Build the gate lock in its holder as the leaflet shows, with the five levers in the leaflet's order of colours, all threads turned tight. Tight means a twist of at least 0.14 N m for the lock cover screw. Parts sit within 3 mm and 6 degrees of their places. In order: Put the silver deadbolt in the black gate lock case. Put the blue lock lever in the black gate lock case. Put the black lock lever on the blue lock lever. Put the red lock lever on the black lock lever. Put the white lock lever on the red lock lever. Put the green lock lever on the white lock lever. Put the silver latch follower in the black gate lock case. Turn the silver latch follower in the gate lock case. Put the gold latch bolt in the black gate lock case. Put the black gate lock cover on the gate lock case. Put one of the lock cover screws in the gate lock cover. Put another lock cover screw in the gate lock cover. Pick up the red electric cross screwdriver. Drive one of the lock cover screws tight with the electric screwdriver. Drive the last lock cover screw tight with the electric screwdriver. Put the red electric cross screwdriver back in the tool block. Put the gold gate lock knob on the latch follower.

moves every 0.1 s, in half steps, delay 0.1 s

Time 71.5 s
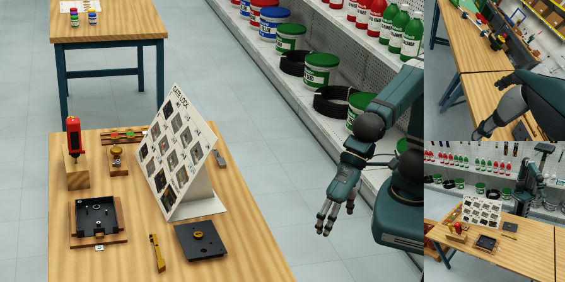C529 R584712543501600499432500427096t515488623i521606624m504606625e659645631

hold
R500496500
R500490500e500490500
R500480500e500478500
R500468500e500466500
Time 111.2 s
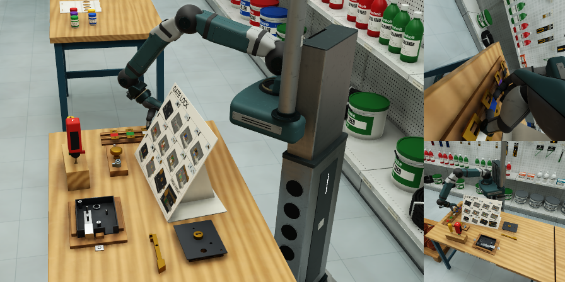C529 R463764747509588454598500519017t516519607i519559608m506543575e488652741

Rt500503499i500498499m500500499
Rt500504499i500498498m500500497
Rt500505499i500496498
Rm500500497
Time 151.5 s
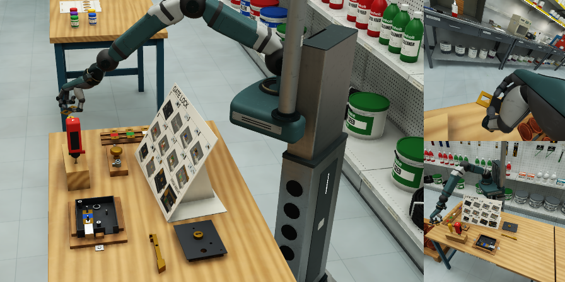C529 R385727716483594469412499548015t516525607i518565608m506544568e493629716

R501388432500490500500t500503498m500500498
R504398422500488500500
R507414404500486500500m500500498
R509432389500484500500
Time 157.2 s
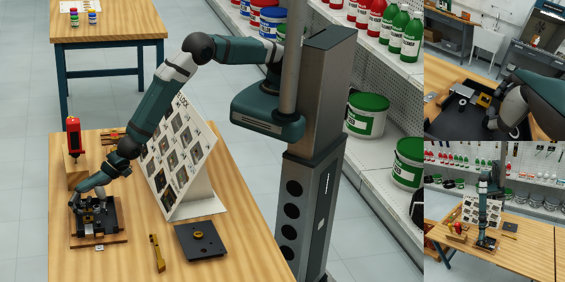C529 R418761607495591460402489486016t516524607i518566608m506544568e497651667

Ri500503500
hold
hold
Ri499502500
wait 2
R501484502t499497500i498507500m500500503
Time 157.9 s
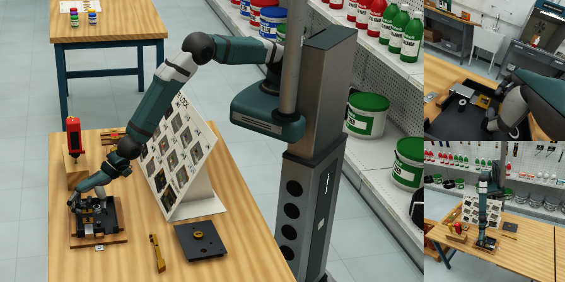C529 R418760607495591460402489486020t516522607i517570607m506544568e497651667

R498464505t500497500i499508500m500500505
R492436521503502501500i499505500m500500505
R484414539504502500500i500501500m500500504
R479400557507504501500i500498500
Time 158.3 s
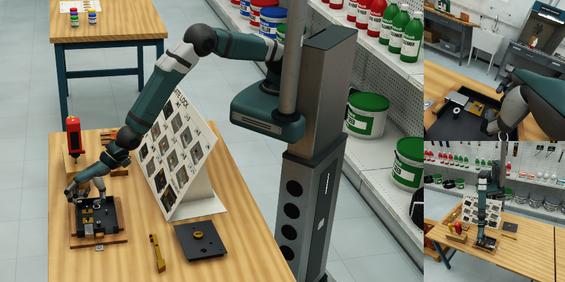C529 R417751610495592461402489487026t516519607i516577608m506544572e498645669

R477396569509504501500
R476392571509504501500
R477392573509504501500
R477396579512504502500
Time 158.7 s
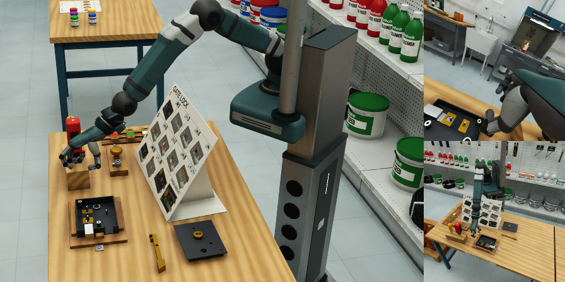C529 R412728624493594466401488489026t516519607i516575608m506544574e502628678

R478402586512504502500
R478414596512506502500
R478428607513506499500
R480446617514506498500
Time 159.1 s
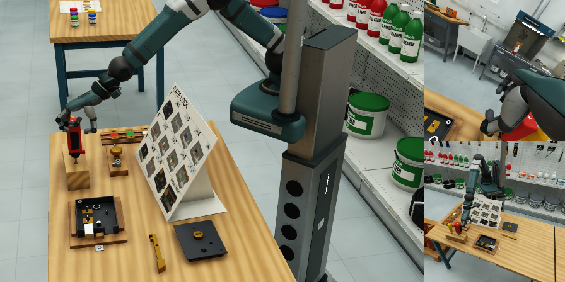C529 R407709643490596474401488492026t516519607i516575608m506544574e508615688

R484462624515506500500
R489476631515506500500
R494488633516506497500
R499496635516506497500
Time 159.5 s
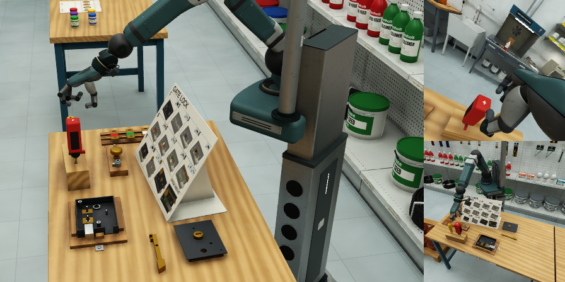C529 R404702670490598485401489495026t516519607i516575608m506544574e512609698

R504502636516506497500
R511512632515506496500
R516522630515506496500
R521540626514506496500
